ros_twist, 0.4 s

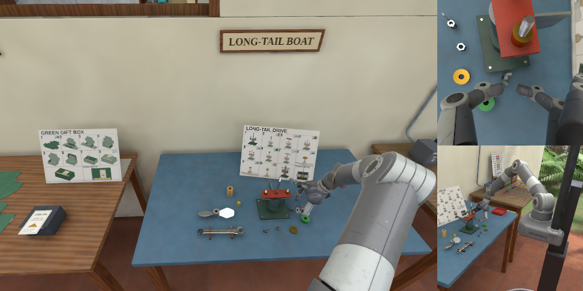R 638 -254 56, 18 37 -91, 97 -21 11, 23, tips 0 -24 157, 30 124 158, 0 22 160, -30 122 159. Base. Camera 26 153 927, 78 -2 -63, -3 -100 0

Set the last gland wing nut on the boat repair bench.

twist: {linear: {x: -0.006, y: 0.030, z: -0.023}, angular: {x: 0.14, y: -0.05, z: -0.10}}
gripper: {position: 0.023}
thumb: {thumb_x: 0.000, thumb_y: 0.000, thumb_z: 0.000}
index: {index_x: 0.000, index_y: 0.000, index_z: 0.000}
middle: {middle_x: 0.000, middle_y: 0.000, middle_z: 0.000}
ring: {ring_x: 0.000, ring_y: 0.000, ring_z: 0.000}
cmd_vel: {linear: {x: 0.000, y: 0.000}, angular: {z: 0.000}}
